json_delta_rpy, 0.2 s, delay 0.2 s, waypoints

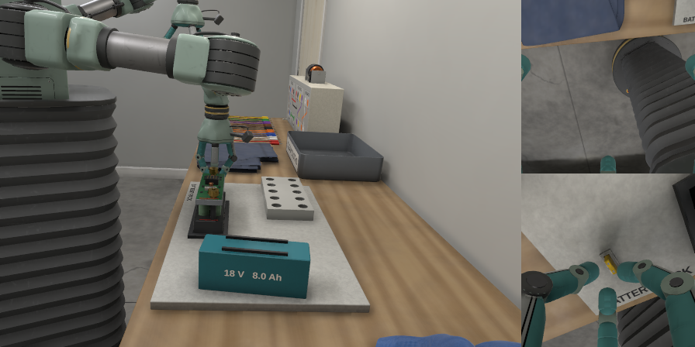R 430 -162 57, 0 1 -100, -100 -9 0, 20, tips 0 -18 147, 16 9 147, -16 9 146. L 440 104 331, 0 0 -100, 0 -100 0, 142, tips 0 82 147, 71 -41 147, -71 -41 147. Base. Camera 60 -1074 379, 46 83 -30, 88 -47 6

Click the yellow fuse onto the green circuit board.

{"right": {"position": {"x": 0.0, "y": 0.1, "z": -16.7}, "rotation": {"roll": 0.0, "pitch": 0.0, "yaw": -0.1}, "grip": 0.15, "thumb": {"thumb_x": 0.0, "thumb_y": 0.2, "thumb_z": 0.0}, "index": {"index_x": 0.3, "index_y": 0.3, "index_z": 0.1}, "middle": {"middle_x": -0.7, "middle_y": 0.2, "middle_z": 0.0}}, "left": {"position": {"x": 0.4, "y": 0.6, "z": -0.4}}, "base": {"forward": -0.5, "left": -0.2, "turn_left": 0.0}}
